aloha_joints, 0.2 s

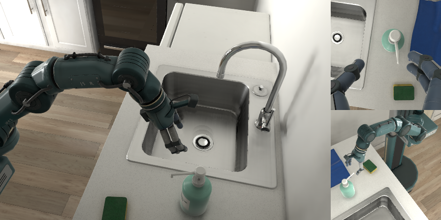R joints 36 51 38 39 3 75 82, 215 -574 300, 8 -46 -89, -98 -19 1, 59, tips 0 -37 122, 10 36 123, -10 36 123. Torso joints 749. Camera -244 -618 885, 67 12 -73, 20 -98 3
[0.621, 0.893, 0.669, 0.687, 0.056, 1.303, 1.432, 0.55, 0.000, -0.037, 0.122, 0.010, 0.036, 0.123, -0.010, 0.036, 0.123, 0.749]

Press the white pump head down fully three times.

[0.649, 0.865, 0.706, 0.676, 0.072, 1.284, 1.414, 0.57, 0.000, -0.038, 0.123, 0.010, 0.037, 0.123, -0.010, 0.037, 0.123, 0.749]
